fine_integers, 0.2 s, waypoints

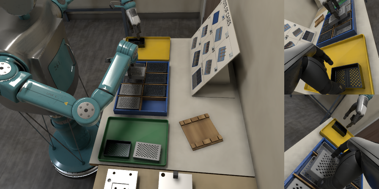R 447 50 76, -3 -5 -100, 0 100 -5, 41, tips 15 9 124, 16 85 126, 6 45 62. L 428 340 77, 0 0 -100, -57 82 0, 37, tips 15 -11 124, 15 -82 126, 6 -43 74. Base. Camera 647 -716 826, -13 63 -76, 99 11 -8
44747,4959,7559,28,-31081,719,4086,1522,895,12423,1553,8476,12567,626,4486,6224,42841,34017,7655,-9414,29967,-4,3663,1495,-1095,12443,1541,-8177,12569,576,-4339,7382,0,0,0

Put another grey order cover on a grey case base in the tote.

44499,4901,7111,-112,-31085,961,2544,1614,1885,12437,1610,7438,12541,626,4489,6214,42837,34020,7655,-10000,29777,-4,3683,1434,-1138,12438,1543,-8185,12567,574,-4338,7370,9,0,0
